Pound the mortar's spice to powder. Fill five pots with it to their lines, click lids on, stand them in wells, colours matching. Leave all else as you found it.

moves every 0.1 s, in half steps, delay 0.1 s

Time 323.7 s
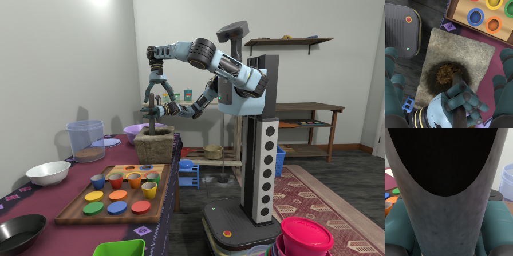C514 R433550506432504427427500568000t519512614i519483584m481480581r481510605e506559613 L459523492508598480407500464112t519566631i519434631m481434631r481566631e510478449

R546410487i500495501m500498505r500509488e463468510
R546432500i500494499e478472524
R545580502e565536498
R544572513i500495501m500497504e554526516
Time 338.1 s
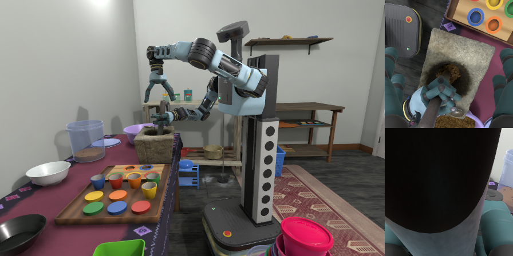C514 R444554514433504426426500567000t519512614i519483584m481479582r481510606e518561621 L460522492507598481407500464112t519566631i519434631m481434631r481566631e510478449

R474486529r500509488e474466529
R474612523r500509488e540528487
R475556512e504504499
R475386502r500509488e421426521
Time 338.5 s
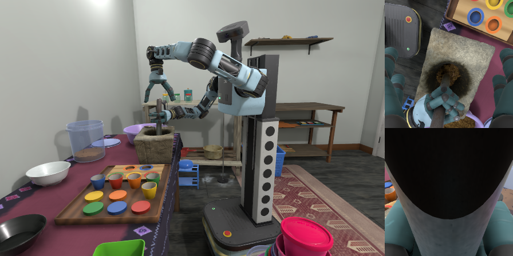C514 R439555517433503426426500567000t519512614i519483584m481479582r481509606e517559622 L460522492507598480407500464112t519566631i519434631m481434631r481566631e510477449

R470426497m500496502r500509488e433450513
R465578490r500509488e509532463
R477598480e514542460
R484436471m500497503e442466489
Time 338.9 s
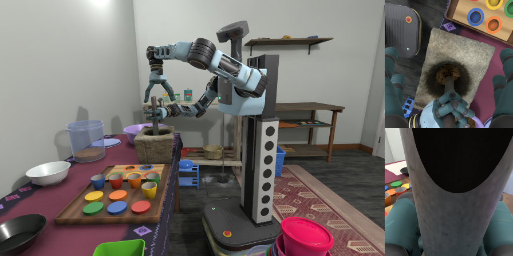C514 R432555516432505426426500568000t519512614i519483584m481479581r481509606e513559620 L460523492507598480407500464112t519566631i519434631m481434631r481566631e510478449

R493398466i500494500m500497504e422448498
R490540461i500494499e493524458
R502600461m500498505r500509488e523550453
R513458462i500495501e464486480
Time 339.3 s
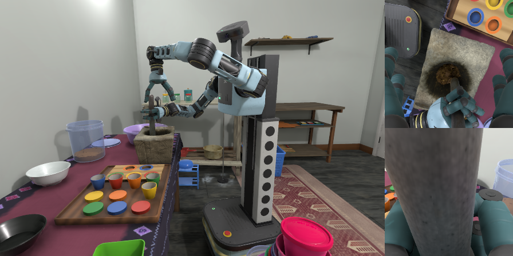C514 R430555510432505426426500568000t519512614i519483584m481479581r481510605e509560615 L460523492507598480407500464112t519566631i519434631m481434631r481566631e510478449

R522328470i500494500e410422508
R521328481i500494499m500499506r500509488e414418515
R520408491e451446512
R512466498505500496500i500495501e479474507
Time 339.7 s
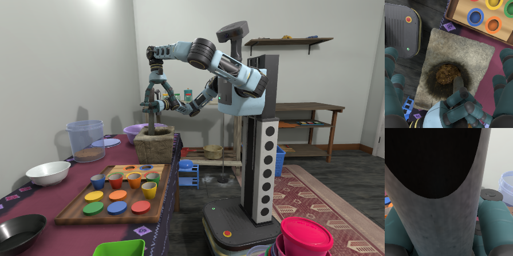C514 R433534507432504427427500568000t519512614i519483584m481480581r481510605e498551616 L460523492508598480407500464112t519566631i519434631m481434631r481566631e510478449

Ri500496501m500498505e489486504
Re489488504
Re491490505
Rm500498504e491490505
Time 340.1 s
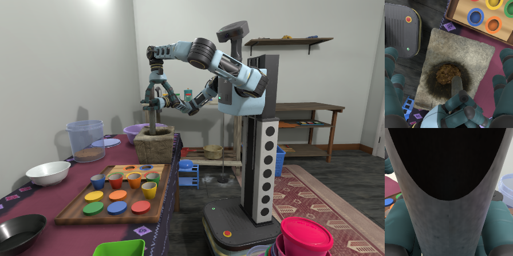C514 R433533507432504427426500568000t519512614i519483584m481480581r481510605e498550616 L459523492508598480407500464112t519566631i519434631m481434631r481566631e510478449

Re493490504
Rm500497504e492490502
Re492490502
Re490490503
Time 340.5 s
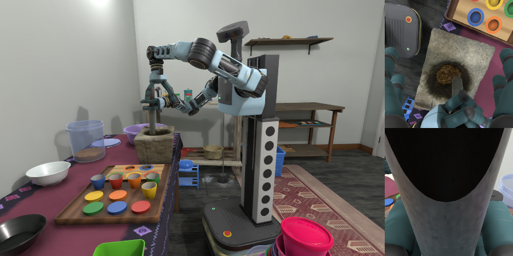C514 R433533507432504426426500568000t519512614i519483584m481480581r481510605e498550615 L460523492508598480407500464112t519566631i519434631m481434631r481566631e510477449

R506570494m500497503e525530494
R511702482503500497500e594598459
R525682479e589590463
R539488485e497500499
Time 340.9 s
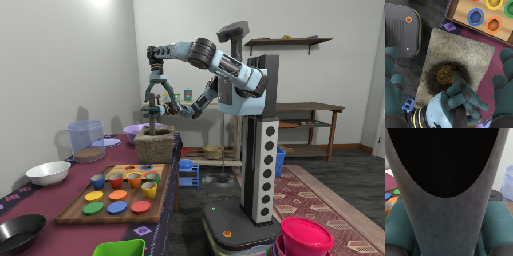C514 R433554505432504426426500568000t519512614i519483584m481480581r481510605e508561611 L460523492507598480407500464112t519566631i519434631m481434631r481566631e510478449

R548414493i500494500e464464520
R546542498i500494499r500508488e539522502
R548598506e564538504
R540454519i500495501e489474531
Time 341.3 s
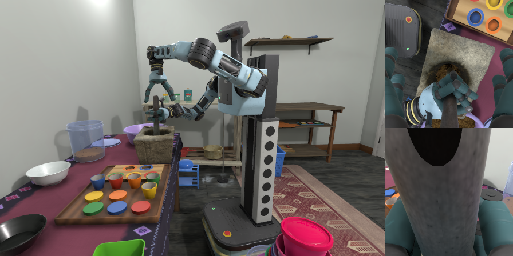C514 R440554504432504426426500568000t519512614i519483584m481480581r481510604e512563612 L460523492508598480407500464112t519566631i519434631m481434631r481566631e510478449

R536408528i500496501e462446550
R525526532e535500531
R526606534e570524522
R512470536e491464543
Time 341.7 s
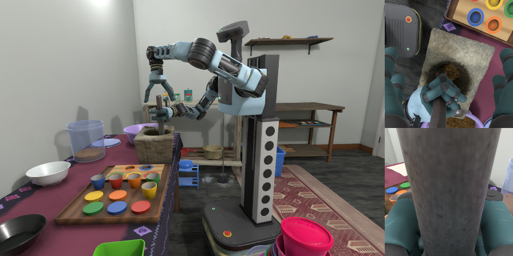C514 R444554509432504426426500568000t519512614i519483584m481480581r481510604e516562617 L459523492508598481407500464112t519566631i519434631m481434631r481566631e510478449

R504398539e447426557
R488510540m500496503e508482531
R488612535e557524507
R483516526e495478523
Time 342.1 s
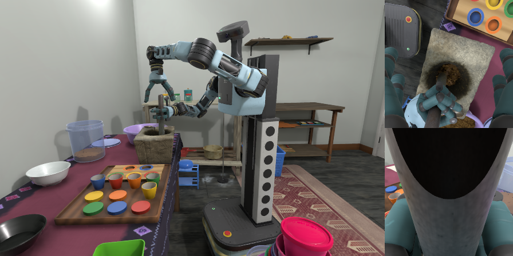C514 R443553515432504426426500568000t519512614i519483584m481479581r481510605e517559622 L459523492508598480407500464112t519566631i519434631m481434631r481566631e510478449

R481378519e417408543
R468460519m500497503r500509488e451454524
R468604512r500509488e532536475
R472580503m500498504e516530478
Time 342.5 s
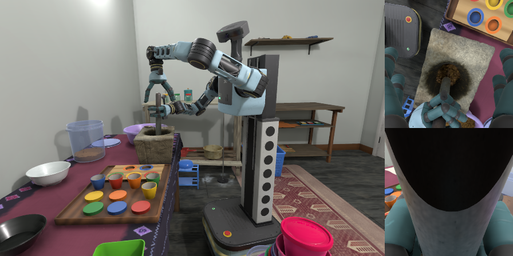C514 R437551518432504426426500568000t519512614i519483584m481479581r481509605e513555624 L459523492508598480407500464112t519566631i519434631m481434631r481566631e510478449

R476408491m500498505e437452501
R477412482i500494499e435458500
R471562474m500499505e506538452
R484596469e519552450
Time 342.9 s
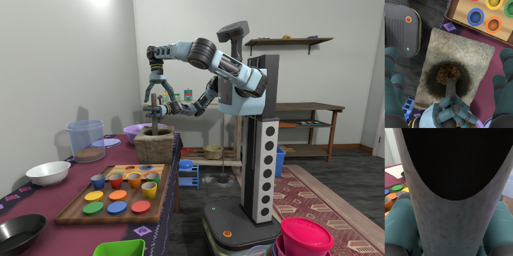C514 R432548515432504426426500568000t519512614i519483584m481479581r481510605e509556621 L459523492508598480407500464112t519566631i519434631m481434631r481566631e510478449

R495440464i500495501m500499506e450482476
R504412461504500499500i500494500e441468487
R505552456i500494499e512534452
R519590460m500498505e530544457
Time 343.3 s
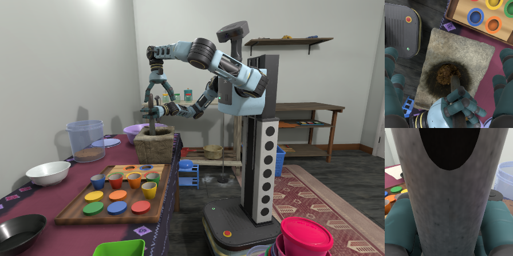C514 R430548509432504426426500568000t519512614i519483584m481480581r481510605e507558615 L459523492508598480407500464112t519566631i519434631m481434631r481566631e510478449

R528440468i500495501r500509488e466484486
R538410473i500494499e459472503
R538554475e541534476
R546590485e556542486
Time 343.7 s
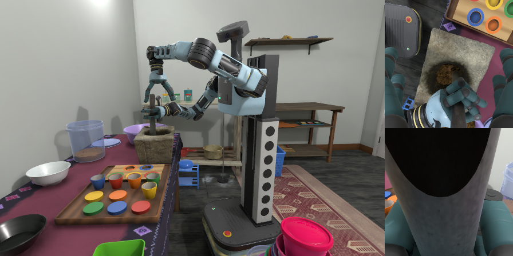C514 R434548504432505426426500568000t519512614i519483584m481480581r481510604e507561611 L459523492508598480407500464112t519566631i519434631m481434631r481566631e510478449

R546434498i500495501m500497504e482482514
R545408511i500494499r500508488e471468533
R540550514i500494500m500498505e554522510
R540590521i500495501m500497504e567526520
